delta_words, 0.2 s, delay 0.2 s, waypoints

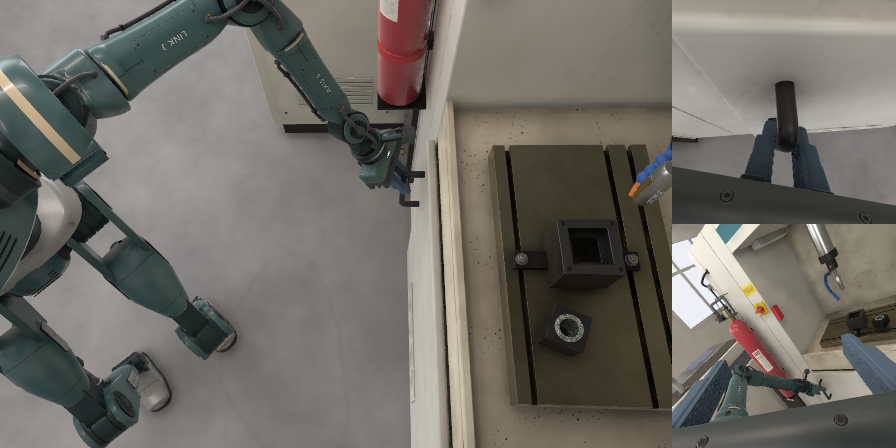R -352 352 114, 84 7 54, 49 32 -81, 110. L 83 987 513, 54 82 -17, -30 0 -95, 17. Camera 1669, -6 92 39, 100 7 0

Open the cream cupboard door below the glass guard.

L left 6 cw 1 close 17
